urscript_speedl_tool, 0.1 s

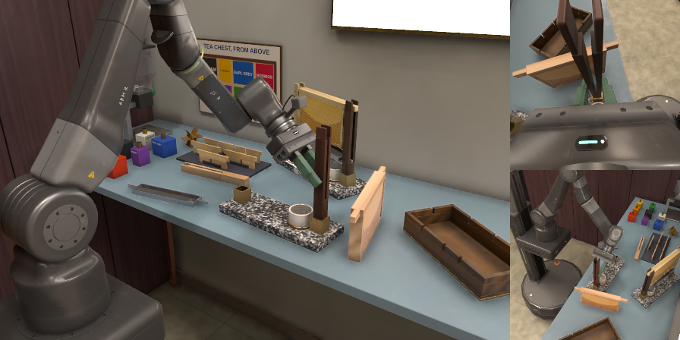R 128 416 901, 57 67 -48, -65 0 -76, 23. Camera 563, -1 40 92, 100 2 0

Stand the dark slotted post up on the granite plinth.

speedl(in_tool([-0.026, -0.004, 0.010, 0.00, 0.00, 0.00]), a=5)
rq_move(255)
